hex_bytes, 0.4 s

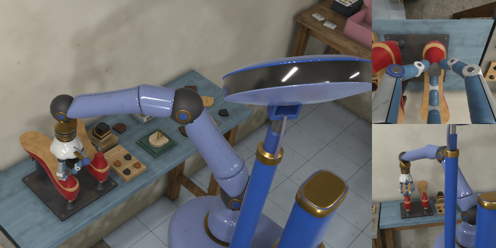R -217 1197 1046, 0 100 0, -96 0 -27, 18, tips 0 -17 146, 16 9 146, -14 8 146. Base. Camera 1373, 8 68 73, 99 -12 0

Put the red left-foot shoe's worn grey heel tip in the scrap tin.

820832801800800800D5C8008B476A73D78E71D8B7798728800800800
